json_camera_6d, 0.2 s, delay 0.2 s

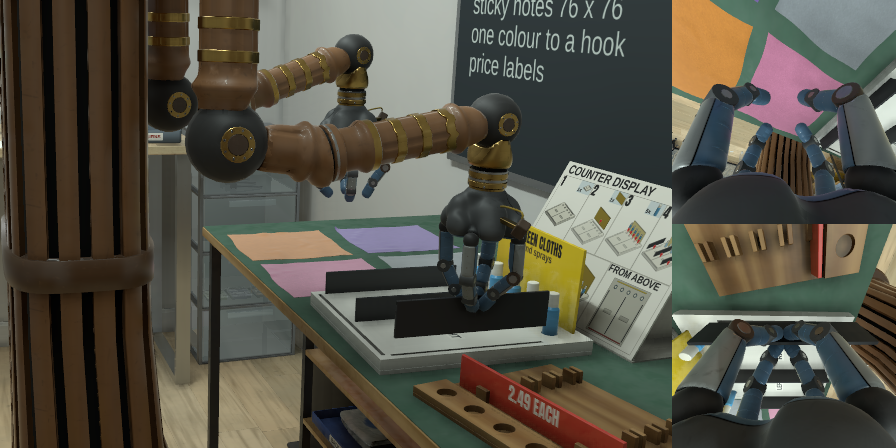R 217 118 1455, -7 97 25, -91 -16 39, 7, tips 0 -15 177, 13 -2 177, -1 12 177, -12 1 177. L 25 -73 1959, -4 97 23, 99 2 10, 60, tips 0 40 179, 40 0 179, 0 -40 179, -40 0 179. Base. Camera 548, 4 -97 -23
{"right": {"position": [0.217, 0.118, 1.455], "rotation": [-0.417, 0.199, -0.887, -0.906, -0.164, 0.389], "gripper": 0.007, "thumb": [0.000, -0.015, 0.177], "index": [0.013, -0.002, 0.177], "middle": [-0.001, 0.012, 0.177], "ring": [-0.012, 0.001, 0.177]}, "left": {"position": [0.025, -0.073, 1.959], "rotation": [-0.093, -0.230, 0.969, 0.995, 0.018, 0.100], "gripper": 0.060, "thumb": [0.000, 0.040, 0.179], "index": [0.040, 0.000, 0.179], "middle": [0.000, -0.040, 0.179], "ring": [-0.040, 0.000, 0.179]}, "base": [0.000, 0.000, 0.000]}

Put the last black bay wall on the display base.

{"right": {"position": [0.215, 0.137, 1.475], "rotation": [-0.414, 0.199, -0.888, -0.908, -0.163, 0.387], "gripper": 0.000, "thumb": [-0.001, -0.001, 0.168], "index": [-0.010, 0.009, 0.162], "middle": [0.001, -0.015, 0.159], "ring": [0.015, -0.003, 0.158]}, "left": {"position": [0.025, -0.073, 1.959], "rotation": [-0.093, -0.231, 0.969, 0.995, 0.018, 0.100], "gripper": 0.060, "thumb": [0.000, 0.040, 0.179], "index": [0.040, 0.000, 0.179], "middle": [0.000, -0.040, 0.179], "ring": [-0.040, 0.000, 0.179]}, "base": [0.000, 0.000, 0.000]}
